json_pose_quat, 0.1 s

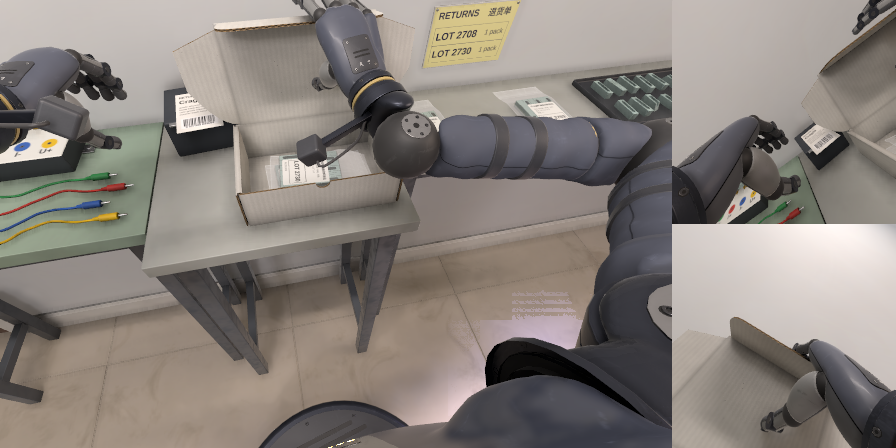R 569 -189 206, 93 5 -37, 37 2 93, 95, tips 15 -7 124, 21 101 125, 4 104 125, -12 104 122, -28 102 104. L 566 87 166, 45 -23 -87, -82 29 -50, 50, tips 15 -14 124, 21 -79 126, 4 -79 125, -13 -80 122, -28 -82 109. Base. Head -24 53. Camera 118 -30 423, 55 -24 -80, -40 -92 0
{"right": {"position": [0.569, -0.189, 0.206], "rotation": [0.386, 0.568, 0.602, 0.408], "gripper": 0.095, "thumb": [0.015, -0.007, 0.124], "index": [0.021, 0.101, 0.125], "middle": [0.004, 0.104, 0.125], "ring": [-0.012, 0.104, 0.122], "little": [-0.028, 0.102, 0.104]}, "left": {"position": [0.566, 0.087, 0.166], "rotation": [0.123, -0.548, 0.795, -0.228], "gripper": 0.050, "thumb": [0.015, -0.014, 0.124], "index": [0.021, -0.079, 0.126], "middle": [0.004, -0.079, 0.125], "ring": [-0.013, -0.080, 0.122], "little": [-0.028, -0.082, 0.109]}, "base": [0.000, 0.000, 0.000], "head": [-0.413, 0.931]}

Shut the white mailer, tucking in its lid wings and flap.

{"right": {"position": [0.572, -0.214, 0.235], "rotation": [0.367, 0.585, 0.611, 0.388], "gripper": 0.069, "thumb": [0.015, 0.008, 0.124], "index": [0.021, 0.087, 0.125], "middle": [0.004, 0.092, 0.125], "ring": [-0.012, 0.093, 0.122], "little": [-0.028, 0.104, 0.102]}, "left": {"position": [0.565, 0.087, 0.166], "index": [0.021, -0.080, 0.126], "middle": [0.003, -0.080, 0.125]}}
